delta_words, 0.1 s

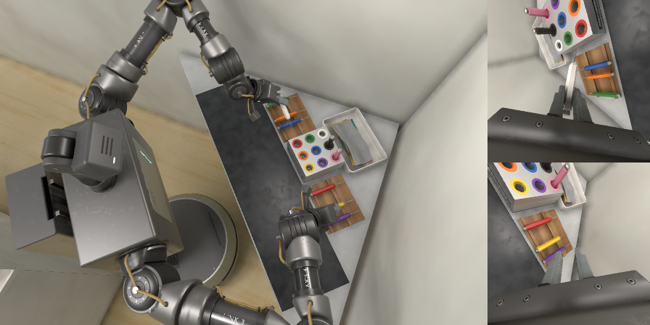R 213 989 216, 61 70 38, 73 -68 7, 25. L 76 963 579, 70 71 10, -70 64 31, 16. Base. Camera 1969, -5 93 35, 100 6 0

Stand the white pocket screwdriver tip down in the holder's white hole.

R right 2 down 3 near 5 tipaway 5 cw 8 tipleft 4 L right 7 up 3 near 10 tipaway 6 cw 8 tipleft 1 close 6 B500500500
